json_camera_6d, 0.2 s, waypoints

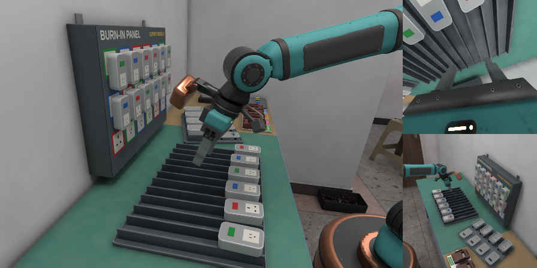R 6 50 610, -40 84 38, -33 26 -91, 68. Camera 437, 4 -92 -39
{"arm": {"position": [0.006, 0.050, 0.610], "rotation": [0.858, 0.485, -0.172, -0.329, 0.260, -0.908], "gripper": 0.068}}

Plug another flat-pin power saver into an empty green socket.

{"arm": {"position": [0.024, 0.087, 0.564], "rotation": [0.929, 0.285, -0.237, -0.317, 0.277, -0.907], "gripper": 0.068}}
